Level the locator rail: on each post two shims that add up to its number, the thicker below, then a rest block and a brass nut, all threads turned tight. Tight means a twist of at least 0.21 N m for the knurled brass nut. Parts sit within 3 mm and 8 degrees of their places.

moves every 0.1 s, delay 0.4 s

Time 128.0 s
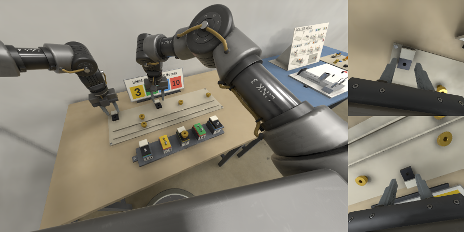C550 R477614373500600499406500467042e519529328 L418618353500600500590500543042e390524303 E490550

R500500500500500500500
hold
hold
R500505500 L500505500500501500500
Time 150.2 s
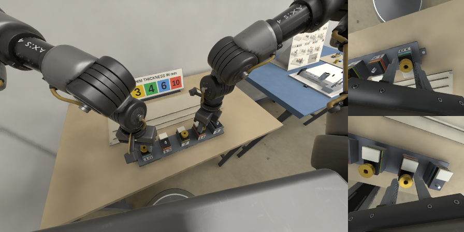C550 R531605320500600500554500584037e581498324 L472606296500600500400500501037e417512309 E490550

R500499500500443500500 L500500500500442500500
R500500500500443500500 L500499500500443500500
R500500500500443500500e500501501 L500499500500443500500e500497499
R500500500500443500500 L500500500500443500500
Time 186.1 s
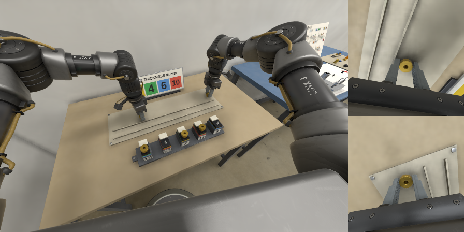C550 R556623395500600500527500404029e576534339 L456623349500600500446500584029e411531314 E490550

R498462472500489500500 L513463483e508462490
R497472459499484500500 L520471473e508471492
R497482452499481500500 L525481467
R496486450499480500500 L527485466
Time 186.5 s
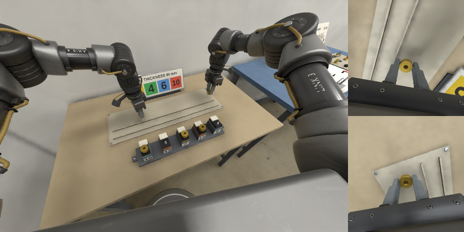C551 R556613393500600501531501405029e580525336 L458614348500600500446500584029e412523311 E490550

R496488449499479500500 L527486465
R496487448499479500500 L527486464
R496488447499479500500 L528488464
R496490448499479500500 L528490464499501500500e520489498
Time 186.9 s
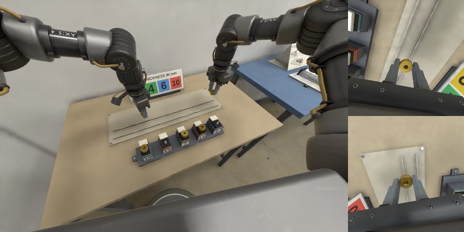C550 R554603374500600501554500416029e593515330 L467604336500600501446499584029e415514309 E490550

R496494447499479500500 L528494463
R496497447499479500500 L528497463
R496500452499481500500 L526500467
R497503461499484500500 L521503473
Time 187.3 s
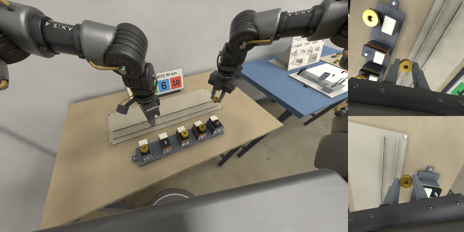C550 R552598353500600501577500437029e603509323 L479599321500600501447499585029e422510309 E490550

R497506473499489500500 L514507482
R498509485499494500500 L508509490
R498508493 L503507496
R499504497 L501503499
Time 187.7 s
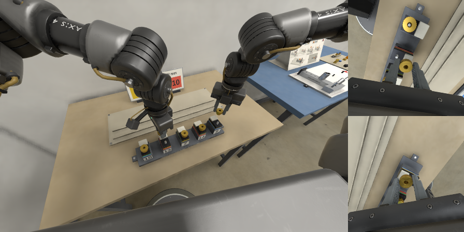C550 R551598333500600501592500460029e607507319 L490598307500600500447499585029e432509309 E490550

hold
L500500499
R500500500
hold
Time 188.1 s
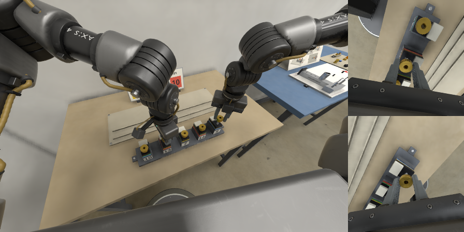C551 R551601328500600500594500465029e607509320 L492601304500600500447500585029e435511310 E490550

hold
R500501501500499500500
hold
hold
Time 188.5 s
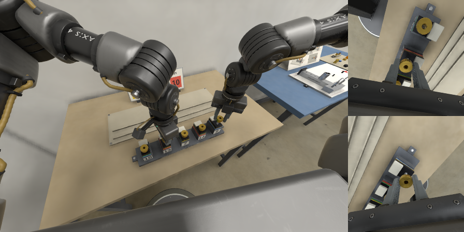C550 R551601328500600500594500465029e607509320 L492601304500600500447500585029e435511310 E490550

hold
R500501500 L499500500
R500503500 L499502501
R500504500e499500501 L499503501
R500504500e499500501 L499502500
R500504500e499501501 L499502500
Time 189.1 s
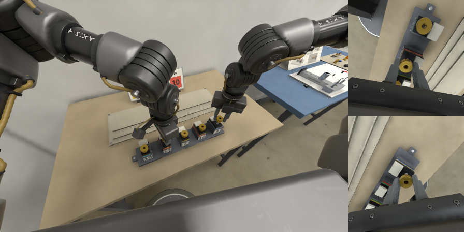C550 R551601329500600500594500466029e607509320 L492601304500600500447500585029e434511310 E490550

R500504500 L500503500
R500505500 L500503500
R500505500 L500503500
L500504500
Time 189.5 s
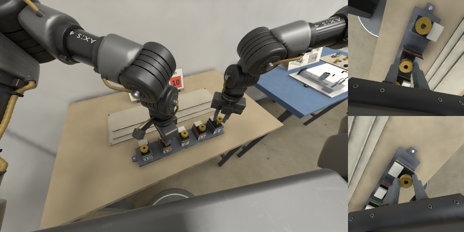C550 R551603329500600500594500466029e607510321 L492602304500600500447500585029e434512310 E490550

R500503501 L500504500
L500503500
hold
hold
